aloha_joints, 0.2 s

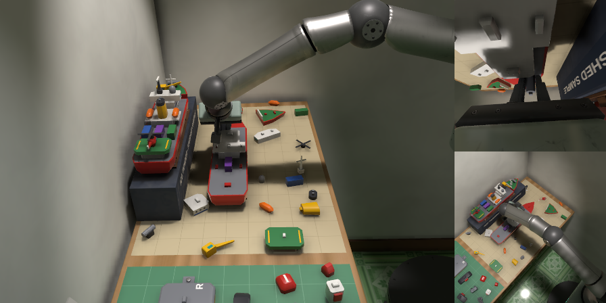R joints 2 68 2 51 -45 68 -71, 736 -157 72, -1 -64 -77, 100 0 -1, 19. Torso joints 514. Camera 660 850 649, 6 -83 -55, -100 -3 -6
[0.032, 1.194, 0.029, 0.897, -0.793, 1.184, -1.231, 0.18, 0.514]

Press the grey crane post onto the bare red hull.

[0.034, 1.202, 0.030, 0.891, -0.791, 1.183, -1.233, 0.10, 0.514]
